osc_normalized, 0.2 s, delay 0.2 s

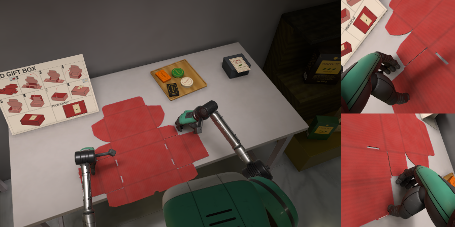R 580 -337 19, -4 -14 -99, 81 57 -11, 54, tips 14 12 124, 20 81 125, 4 82 125, -12 82 122, -28 84 110. L 675 123 20, -8 12 -99, -94 32 12, 63, tips 15 -8 125, 21 -86 126, 4 -86 125, -12 -86 122, -28 -89 109. Base. Camera -18 216 1174, 50 -37 -78, -59 -81 1

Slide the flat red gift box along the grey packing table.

[-0.153, 0.038, 0.000, 0.000, 0.000, 0.000, -0.15, 0.000, 0.000, 0.000, 0.000, 0.000, 0.000, 0.000, 0.000, 0.000, 0.000, 0.000, 0.000, 0.000, 0.000, 0.000, -0.145, 0.030, 0.000, 0.000, 0.000, 0.000, -0.32, 0.000, 0.000, 0.000, 0.000, 0.000, 0.000, 0.000, 0.000, 0.000, 0.000, 0.000, 0.000, 0.000, 0.000, 0.000, 0.000, 0.000, 0.000]
